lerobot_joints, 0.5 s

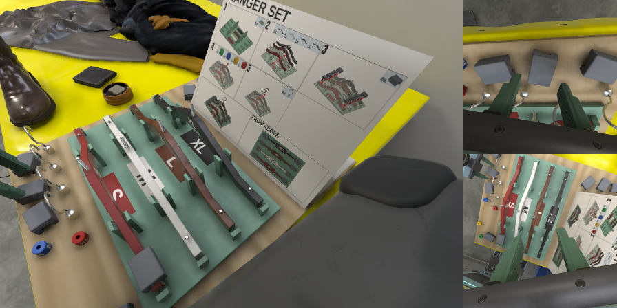R joints 166 17 -85 50 -65 114 9, 555 -139 458, 13 18 -97, 59 -81 -7, 46. L joints 127 34 -89 77 101 -86 -58, 615 185 68, -4 -20 -98, 98 -20 0, 51. Torso joints 267. Base. Head -34 52. Camera 218 -42 410, 51 -34 -79, -56 -83 0
{"right_j1.pos": 166.2, "right_j2.pos": 16.7, "right_j3.pos": -84.6, "right_j4.pos": 50.1, "right_j5.pos": -64.5, "right_j6.pos": 114.0, "right_j7.pos": 8.5, "right_grip.pos": 42, "left_j1.pos": 127.2, "left_j2.pos": 34.2, "left_j3.pos": -89.4, "left_j4.pos": 77.3, "left_j5.pos": 101.0, "left_j6.pos": -85.8, "left_j7.pos": -58.3, "left_grip.pos": 46, "t1.pos": 266.9, "forward.pos": 0.0, "left.pos": 0.0, "turn_left.pos": 0.0, "pan.pos": -33.9, "tilt.pos": 52.1}

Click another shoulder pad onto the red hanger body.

{"right_j1.pos": 166.2, "right_j2.pos": 16.7, "right_j3.pos": -84.6, "right_j4.pos": 50.1, "right_j5.pos": -64.5, "right_j6.pos": 114.0, "right_j7.pos": 8.5, "right_grip.pos": 42, "left_j1.pos": 123.6, "left_j2.pos": 34.3, "left_j3.pos": -89.8, "left_j4.pos": 77.1, "left_j5.pos": 98.6, "left_j6.pos": -82.8, "left_j7.pos": -58.7, "left_grip.pos": 46, "t1.pos": 266.9, "forward.pos": 0.0, "left.pos": -0.1, "turn_left.pos": 0.0, "pan.pos": -33.9, "tilt.pos": 52.1}
